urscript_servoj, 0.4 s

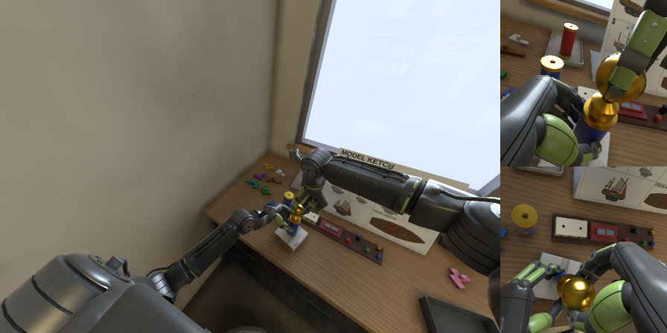R joints 90 3 -101 71 85 -83 109, 500 50 183, -36 29 -89, 68 -57 -46, 35, tips 14 20 124, 24 71 125, 6 69 126, -10 42 56, -22 42 51. L joints 6 18 -20 103 34 -42 47, 499 61 93, 16 -78 -61, -98 -20 -1, 33, tips 16 -22 124, 22 -70 126, 4 -68 125, -12 -63 122, -27 -66 109. Torso joints 461. Base. Head 27 39. Camera 99 38 681, 69 35 -64, 45 -89 0
servoj([1.5746, 0.0563, -1.7616, 1.2409, 1.4781, -1.4480, 1.8976]) # right
rq_move(161) # right
set_thumb([0.014, 0.020, 0.124]) # right
set_index([0.024, 0.071, 0.125]) # right
set_middle([0.006, 0.069, 0.126]) # right
set_ring([-0.010, 0.042, 0.056]) # right
set_little([-0.022, 0.042, 0.051]) # right
servoj([0.1069, 0.3078, -0.3492, 1.7907, 0.6016, -0.7299, 0.8285]) # left
rq_move(168) # left
set_thumb([0.016, -0.022, 0.124]) # left
set_index([0.022, -0.070, 0.126]) # left
set_middle([0.004, -0.068, 0.125]) # left
set_ring([-0.012, -0.063, 0.122]) # left
set_little([-0.027, -0.066, 0.109]) # left
set_torso([0.461])
set_base([0.000, 0.000, 0.0000])
set_head([0.4706, 0.6866])

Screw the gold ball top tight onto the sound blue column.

servoj([1.5647, 0.0250, -1.7360, 1.2292, 1.5575, -1.5721, 2.7697]) # right
rq_move(200) # right
set_thumb([0.019, 0.038, 0.120]) # right
set_index([0.023, 0.062, 0.123]) # right
set_middle([0.006, 0.060, 0.123]) # right
set_ring([-0.010, 0.043, 0.056]) # right
set_little([-0.021, 0.041, 0.051]) # right
servoj([0.1084, 0.3058, -0.3491, 1.7928, 0.5978, -0.7395, 0.8317]) # left
rq_move(207) # left
set_thumb([0.016, -0.043, 0.119]) # left
set_index([0.020, -0.055, 0.122]) # left
set_middle([0.005, -0.063, 0.123]) # left
set_torso([0.457])
set_head([0.4682, 0.6874])
